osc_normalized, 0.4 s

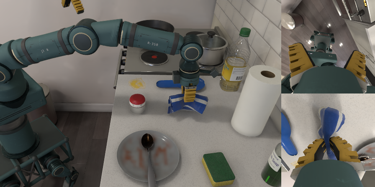R 511 -711 1001, 5 -5 -100, -66 -75 0, 8. L 462 -49 1165, 0 0 -100, 0 -100 0, 87. Camera -83 -1067 1538, 55 56 -62, 72 -70 1

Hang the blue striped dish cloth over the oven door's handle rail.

[0.008, 0.066, 0.126, 0.000, 0.000, 0.000, 0.83, 0.000, 0.000, 0.000, 0.000, 0.000, 0.000, -1.00]
